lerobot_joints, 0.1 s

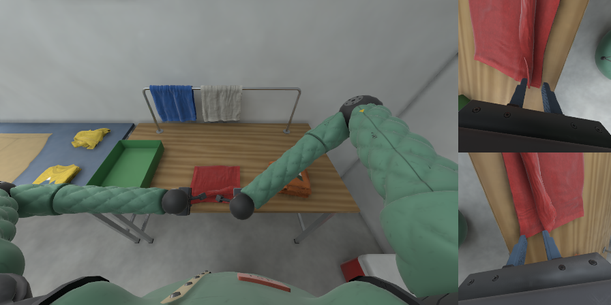R joints 86 23 -132 135 -156 84 39, 490 -40 41, 56 1 -83, 83 2 56, 32. L joints 54 57 -98 140 -159 82 1, 479 190 41, 44 0 -90, -90 1 -44, 30. Torso joints 771. Base. Head 0 46. Camera 142 3 731, 69 0 -72, 0 -100 0
{"right_j1.pos": 85.6, "right_j2.pos": 23.4, "right_j3.pos": -132.2, "right_j4.pos": 135.0, "right_j5.pos": -156.1, "right_j6.pos": 84.0, "right_j7.pos": 39.0, "right_grip.pos": 29, "left_j1.pos": 53.8, "left_j2.pos": 57.1, "left_j3.pos": -97.7, "left_j4.pos": 140.1, "left_j5.pos": -159.4, "left_j6.pos": 82.1, "left_j7.pos": 0.7, "left_grip.pos": 27, "t1.pos": 771.0, "forward.pos": 0.0, "left.pos": 0.0, "turn_left.pos": 0.0, "pan.pos": 0.0, "tilt.pos": 46.0}

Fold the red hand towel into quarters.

{"right_j1.pos": 89.3, "right_j2.pos": 24.8, "right_j3.pos": -130.6, "right_j4.pos": 135.8, "right_j5.pos": -146.7, "right_j6.pos": 77.9, "right_j7.pos": 32.9, "right_grip.pos": 30, "left_j1.pos": 57.6, "left_j2.pos": 57.1, "left_j3.pos": -96.8, "left_j4.pos": 140.1, "left_j5.pos": -149.3, "left_j6.pos": 81.9, "left_j7.pos": -4.3, "left_grip.pos": 27, "t1.pos": 769.8, "forward.pos": 0.0, "left.pos": 0.1, "turn_left.pos": 0.0, "pan.pos": 0.0, "tilt.pos": 46.0}
